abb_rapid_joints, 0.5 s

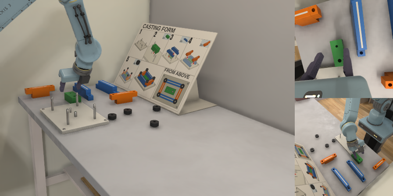R joints 7 43 29 110 24 30 67, 535 217 60, 0 55 -83, 100 0 0, 55. Torso joints 500. Camera 87 -837 390, 57 76 -31, 81 -59 4
MoveAbsJ [7.3,43.2,28.5,109.7,24.4,30.1,67.0], vmax, fine, tool0;
g_MoveTo 55.0;
Set_torso [499.8];

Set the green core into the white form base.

MoveAbsJ [7.8,47.4,29.3,110.3,26.0,25.6,65.0], vmax, fine, tool0;
